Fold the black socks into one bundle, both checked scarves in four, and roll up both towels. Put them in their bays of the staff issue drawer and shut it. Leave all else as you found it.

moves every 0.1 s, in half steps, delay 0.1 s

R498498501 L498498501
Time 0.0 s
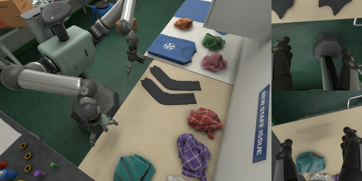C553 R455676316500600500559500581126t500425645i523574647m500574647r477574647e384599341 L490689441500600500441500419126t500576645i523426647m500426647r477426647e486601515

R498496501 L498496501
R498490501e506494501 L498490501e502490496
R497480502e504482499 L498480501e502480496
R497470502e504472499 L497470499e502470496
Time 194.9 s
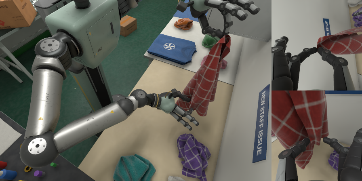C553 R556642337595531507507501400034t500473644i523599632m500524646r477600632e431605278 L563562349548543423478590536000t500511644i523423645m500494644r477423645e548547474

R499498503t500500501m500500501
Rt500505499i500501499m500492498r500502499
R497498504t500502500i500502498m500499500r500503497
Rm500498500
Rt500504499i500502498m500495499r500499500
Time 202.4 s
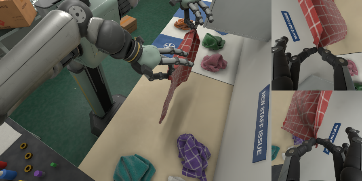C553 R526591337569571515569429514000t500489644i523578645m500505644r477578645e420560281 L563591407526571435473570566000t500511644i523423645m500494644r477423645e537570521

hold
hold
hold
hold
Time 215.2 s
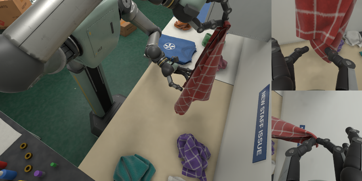C553 R560554352590543503542409501000t500489644i523578645m500505644r477578645e446541297 L557648366564532430426500432040t500530645i523402633m500472646r477398629e527654493

L485502467499482498500e457552376
L490498476498482496500e460536394
L493496483498482496500e458528411
L498494492e465518442
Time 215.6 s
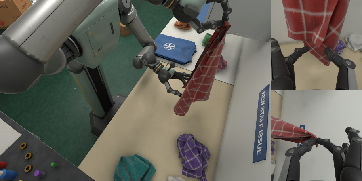C553 R560554352590542503542409501000t500489644i523578645m500505644r477578645e446541297 L555648359572531438435500424040t500530645i523402633m500472646r477398629e518665468

L500488500e475512470
L501482502500498500500e480508479
L501472502e479506473
L498468501e472510468
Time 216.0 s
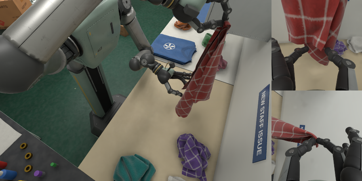C553 R560554352591542503542409501000t500489644i523578645m500505644r477578645e446541297 L555646359574531441438500422040t500530645i523402633m500472646r477398629e512669460

L498468501e465512464
L498476501e475506475
L499490503
hold
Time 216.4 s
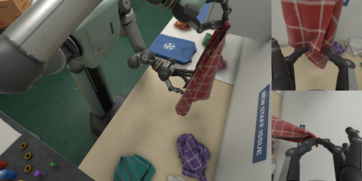C553 R560554352591542503542409501000t500489644i523578645m500505644r477578645e446541297 L554641358574531441438500422040t500530645i523402633m500472646r477398629e506671453

hold
hold
hold
L497496504
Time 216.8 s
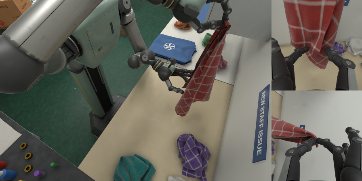C553 R560554352590542503542409501000t500489644i523578645m500505644r477578645e446541297 L555641359575531441438500422040t500530645i523402633m500472646r477398629e506671453

L498496505
hold
L499498503
hold
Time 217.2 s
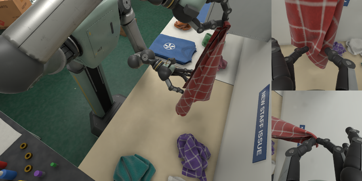C553 R560554352591542503542409501000t500489644i523578645m500505644r477578645e446541297 L555641359575531441438500422040t500530645i523402633m500472646r477398629e506671453

hold
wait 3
Lt500498500m500501500
Lm500503500e495502498
Lt500494499i500497498m500509498r500502502e486506496
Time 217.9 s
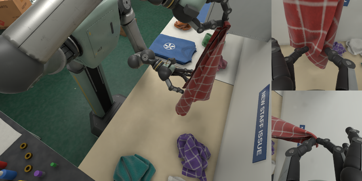C553 R560554352591542503542409501000t500489644i523578645m500505644r477578645e446541297 L555641359575531441438500422040t500529645i523402633m500472646r477398629e506671453

Lt500499500i500496496m500501500r500499500
hold
Lt500499500m500499501
Lt500497500i500499499m500504500r500501500e491502500
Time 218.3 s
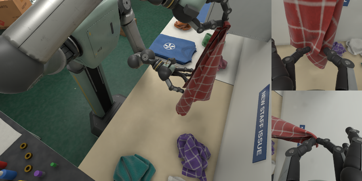C553 R560554352591542503542409501000t500489644i523578645m500505644r477578645e446541297 L555641359575531441438500422033t500527645i523399631m500476646r477397629e504672453

Lt500499500i500499499m500500501r500499499e481506499
L496498502m500500501e478506498
Lt500495499i500501501m500507498r500498498e482506496
Lt500499500i500499500m500502499r500497497
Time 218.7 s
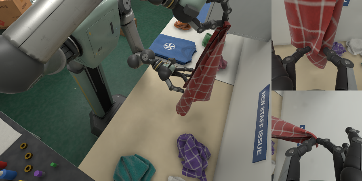C553 R560554352591542503542409501000t500489644i523578645m500505644r477578645e446541297 L555641359575531441438500422031t500525645i523398629m500476647r477400632e500673452

L497498504t500498500i500500501m500504499r500498498
Lt500500501m500498501r500496496
Lt500498501m500500501r500497497
Lt500497499m500504499r500498498e487504498
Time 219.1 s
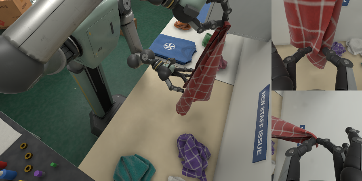C553 R560554352591542503542409501000t500489644i523578645m500505644r477578645e446541297 L554641359575531441438500422026t500523645i523397629m500480646r477400632e499673452

Lt500499500i500499498m500501500r500497497e478506496
Lt500498499m500502499e478506496
Lt500493498i500500499m500508497r500498498
Lt500488496i500502502m500516494r500501501
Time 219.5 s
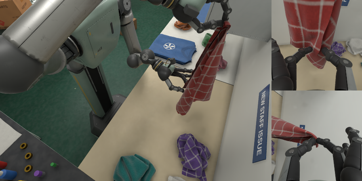C553 R560554352591542503542409501000t500489644i523578645m500505644r477578645e446541297 L554641359575531441438500422022t500521645i523401632m500481646r477401633e495674451

Lt500487496i500504503m500517494r500505504
Lt500486495i500505504m500519492r500505504e490502498
L496498502t500490497i500505504m500511496r500506504
Lt500495499i500506504m500506499r500505504e485502497
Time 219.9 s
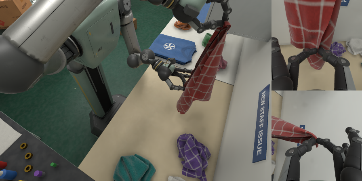C553 R560554352590542503542409501000t500489644i523578645m500505644r477578645e446541297 L555641359575531441438500422000t500511642i523406636m500495641r477405636e493674451

Lt500497500i500504503m500502501r500504503
Lt500499500i500503502m500500501r500505503
Lt500499501m500498502r500502501
Li500500499r500499499
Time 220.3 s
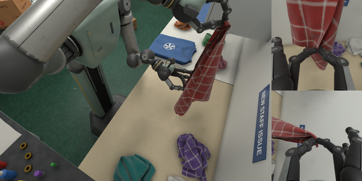C553 R560554352591542503542409501000t500489644i523578645m500505644r477578645e446541297 L554641359575531441438500422000t500512643i523411640m500494643r477411640e491675450

Lt500501501i500494496m500496502r500492495
L497498504t500502501i500489492m500495502r500489492
Li500489492r500490492
Li500491493r500491493
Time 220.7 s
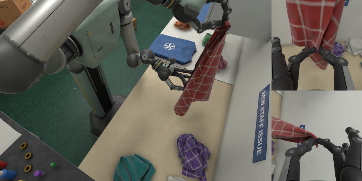C553 R560554352591542503542409501000t500489644i523578645m500505644r477578645e446541297 L554641359575531441438500422003t500512644i523406636m500491645r477406636e491675450

Lt500497499i500496496m500506498r500496496
Lt500500501i500497497m500500501r500497497
Lt500499500m500502500
L496498502t500494498i500503502m500508497r500503502
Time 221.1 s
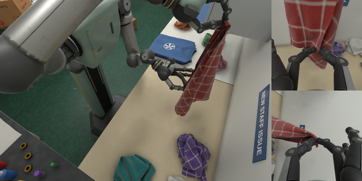C553 R560554352591542503542409501000t500489644i523578645m500505644r477578645e446541297 L554641359575531441438500422002t500512644i523399630m500492645r477399630e491675451

Lt500489495i500506505m500516492r500505504
Lt500484493i500506505m500522488r500506505
Lt500479489i500506505m500529482r500506505e487502498
Li500507505m500530481r500506505
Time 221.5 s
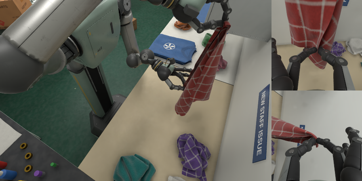C553 R560554352591542503542409501000t500489644i523578645m500505644r477578645e446541297 L554641359575531441438500422000t500510644i523403633m500493645r477403633e491675450

Li500507505r500507504
Li500507504r500507504e495502498
Lt500479488i500507504r500507504
Li500507504r500506504
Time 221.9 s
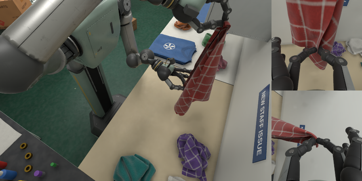C553 R560554352591542503542409501000t500489644i523578645m500505644r477578645e446541297 L554641359575531441438500422000t500510644i523411639m500493645r477411639e488675450

Li500507504r500506503
Li500507504r500506503
Lr500506503
hold
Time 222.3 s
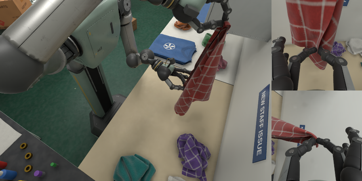C553 R560554352591542503542409501000t500489644i523578645m500505644r477578645e446541297 L554641359575531441438500422000t500510644i523419644m500493645r477418643e488675450

Lr500503502
Li500501500e526496507
Le547492511
L500498504e550490514
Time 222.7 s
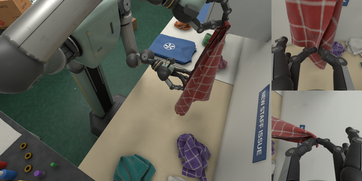C553 R560554352591542503542409501000t500489644i523578645m500505644r477578645e446541297 L554641359575531441438500422000t500510644i523422645m500493645r477422645e490675450

R496504497501498502500 L507494517506508494500e538494530
R492510489500498504500 L516488530514516488500e538496555
R489514483498498505500 L520484537519520485500e548492579
R490514485498498505500 L520480537519520485500
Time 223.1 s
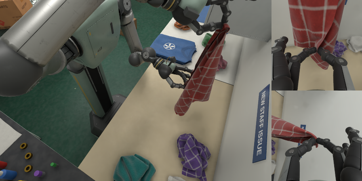C553 R559555351590544504544410501000t500489644i523578645m500505644r477578645e445542296 L556640362573531438434507425000t500510644i523422645m500493645r477422645e499674457

R493512486500498504500 L516480535516518487500
R494510492500498504500 L510486527511514492500
R494508492499498503500 L505486518508512494500e477506542
R494506492499498503500 L503488514507510492500e458514515
